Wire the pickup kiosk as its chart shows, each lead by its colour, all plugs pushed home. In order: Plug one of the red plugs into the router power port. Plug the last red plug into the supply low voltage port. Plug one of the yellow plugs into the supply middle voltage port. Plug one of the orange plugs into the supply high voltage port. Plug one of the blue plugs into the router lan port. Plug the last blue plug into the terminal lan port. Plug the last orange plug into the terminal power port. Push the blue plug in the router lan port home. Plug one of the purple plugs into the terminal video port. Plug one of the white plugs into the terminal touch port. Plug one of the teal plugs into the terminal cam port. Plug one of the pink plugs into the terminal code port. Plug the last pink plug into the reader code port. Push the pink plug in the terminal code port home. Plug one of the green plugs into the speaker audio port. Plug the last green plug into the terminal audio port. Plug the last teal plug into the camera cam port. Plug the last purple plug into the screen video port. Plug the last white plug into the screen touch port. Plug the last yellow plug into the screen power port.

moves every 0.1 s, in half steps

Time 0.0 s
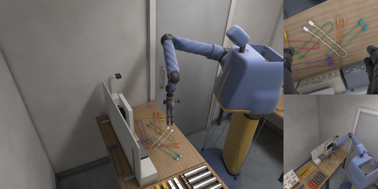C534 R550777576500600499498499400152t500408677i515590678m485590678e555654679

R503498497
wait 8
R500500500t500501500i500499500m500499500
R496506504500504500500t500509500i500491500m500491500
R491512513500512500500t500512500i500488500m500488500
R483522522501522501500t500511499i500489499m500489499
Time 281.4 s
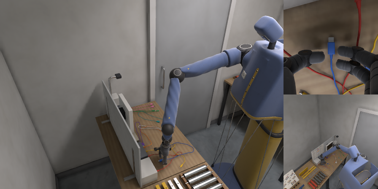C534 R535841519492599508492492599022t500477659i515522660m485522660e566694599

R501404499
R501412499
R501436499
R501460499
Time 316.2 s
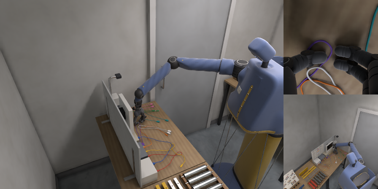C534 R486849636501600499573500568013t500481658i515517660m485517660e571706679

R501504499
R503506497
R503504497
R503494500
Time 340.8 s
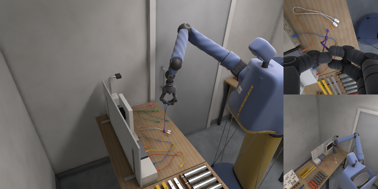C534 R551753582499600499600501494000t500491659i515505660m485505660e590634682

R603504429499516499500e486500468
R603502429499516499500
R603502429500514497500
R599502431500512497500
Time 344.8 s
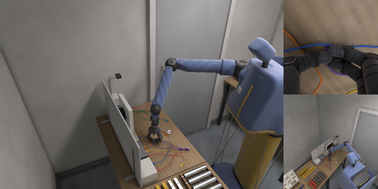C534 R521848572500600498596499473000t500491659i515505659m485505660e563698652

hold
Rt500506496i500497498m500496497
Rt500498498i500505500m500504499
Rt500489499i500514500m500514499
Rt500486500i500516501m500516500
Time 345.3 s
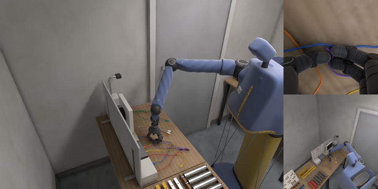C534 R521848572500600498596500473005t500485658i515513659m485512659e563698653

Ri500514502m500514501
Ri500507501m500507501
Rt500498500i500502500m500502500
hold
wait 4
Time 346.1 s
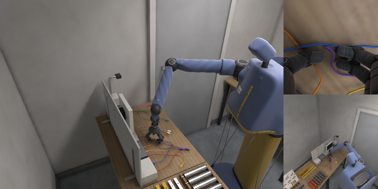C534 R521848571500600498596500473022t500477659i515522660m485522660e563698653

R501488499501498501500
R501468499
R507448501500486500500
R517432511499468499500e506448517
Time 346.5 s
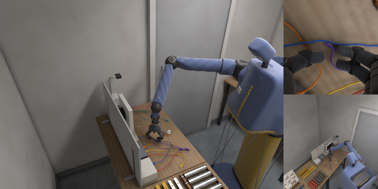C534 R522841572499600498598500481022t500477659i515522660m485522660e564694654

R531436520499454499500e509438522
R542454531497448497500e513454536
R551474536498446496500e515492557
R554488539498444496500e514506553
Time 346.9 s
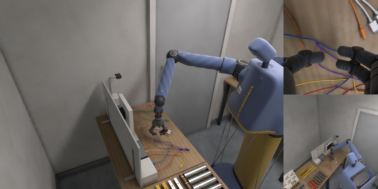C534 R531832579502600496598499520022t500477659i515522660m485522660e567684663

R554496539500444497500
R555498537500444497500e513502545
R558498537498448496500e516512553
R558498540498454496500e516506547
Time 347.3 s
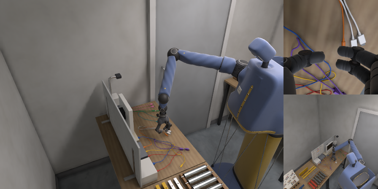C534 R541832586504600497585498553022t500477659i515522660m485522660e570684673

R550498535500464497500
R535496524501476499500
R522498512501488499500
hold
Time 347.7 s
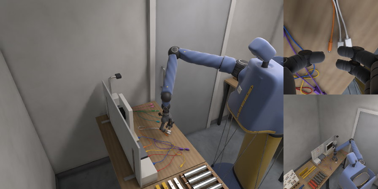C534 R549832592506600498572497569022t500477659i515522660m485522660e572682678

hold
R503498500
hold
R501502499t500502500i500499500m500499500
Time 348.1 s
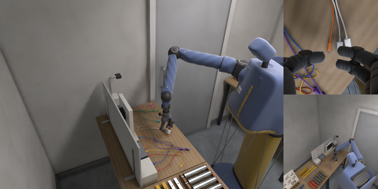C534 R549832593506600498573497569022t500477659i515522660m485522660e572682679

R500512500t500504498i500497499m500498499e499528504
R500528500500498497500t500502500i500499500m500499500e499552513
R499544501498496496500t500503499i500498499m500498499e499564513
R499552504498496496500t500505498i500496498m500496498e497556503
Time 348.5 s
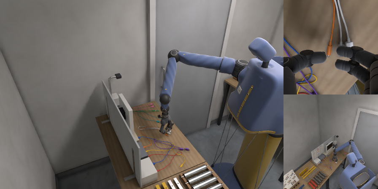C534 R548840593509600497571496570017t500481658i515520659m485520659e572691680

R499550501m500496498e496542496
R501538499499500499500t500497501i500500501m500501501e497532494
R504526498i500502502m500502502e498524496
R501514499t500496502
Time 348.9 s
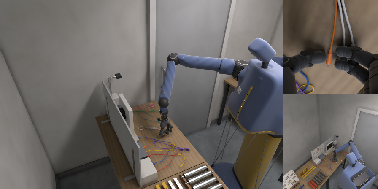C534 R548848593510599497571495570016t500480658i515519660m485518659e571697679

R497506497
R497508494
R495510493m500502502
R497510494m500502502
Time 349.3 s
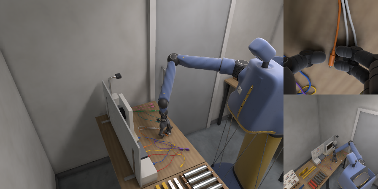C534 R547849593510599497571495570017t500479658i515519660m485518658e571698678

Rm500503503
Rm500503504
Rm500504504
Rm500504505
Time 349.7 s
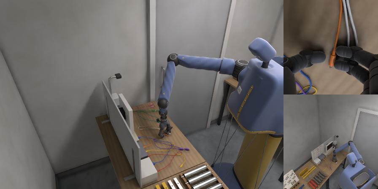C534 R547849592511599497571495570017t500479658i515519660m485517658e570698677

Rm500505505
hold
R504504498m500506505
R507504498
R507504498m500506505
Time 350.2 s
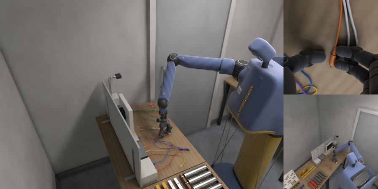C534 R547849592511599497571495570017t500479658i515519660m485518659e570698677

Rm500507505
hold
hold
Rt500505500i500495500m500497502
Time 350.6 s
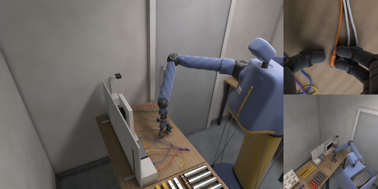C534 R547849592511599497571495570017t500479658i515519660m485518660e570698677

Rm500496501
Rt500505500i500495500m500496500
Rt500504500i500495500m500496500
Ri500495500m500496501
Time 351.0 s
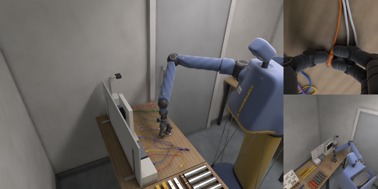C534 R547849592510599497571495570005t500485659i515513660m485512659e570698677

Rt500498500i500495500m500502501
Rt500501499i500499500m500500501
Rt500509495i500495497m500495498
Rt500512493i500493495m500493497
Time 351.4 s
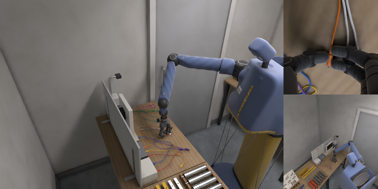C534 R547849592510599497571495570003t500485659i515510660m485512659e571698677

Rm500492497
Rt500512493i500492496m500491497
Ri500492495
Rt500513492m500491496
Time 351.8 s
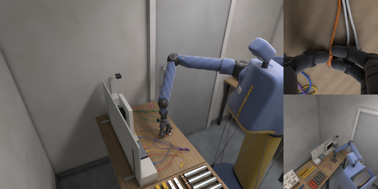C534 R547849592510599497571495570003t500485659i515510660m485512659e571698677

Ri500491495m500490496
hold
R504496498t500514491
R503480497t500515490i500490494m500489495
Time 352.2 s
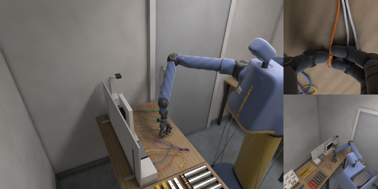C534 R547849592510599497571495570003t500485659i515510660m485512659e571698677

R498458496500506503500
R496436496497524503500t500516489i500488493m500487493
R490430493496540504500
R481438491497550506500e514482532
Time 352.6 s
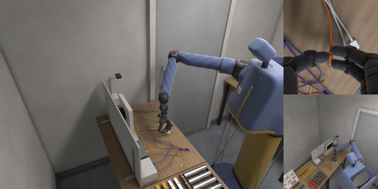C534 R545836591506600493584499554003t500486659i515509660m485512659e573693683

R472450483497554506500t500517488m500486492e509490522
R465464479496556507500e506502514
R462476479496558507500e501508501
R458482478498558509500e497512494
